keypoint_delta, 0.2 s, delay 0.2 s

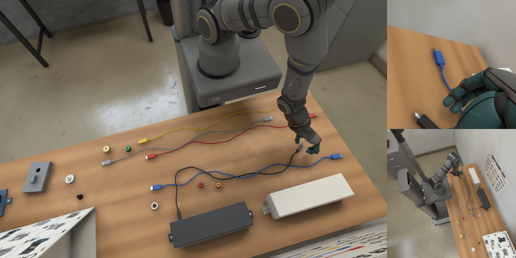R 337 732 323, 1 100 0, 74 0 -67, 31, tips 13 17 105, 18 61 106, 4 61 105. Base. Camera 769, -7 87 49, 100 8 0

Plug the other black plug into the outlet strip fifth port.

R497523501496501503504501497t499500500 B500500500
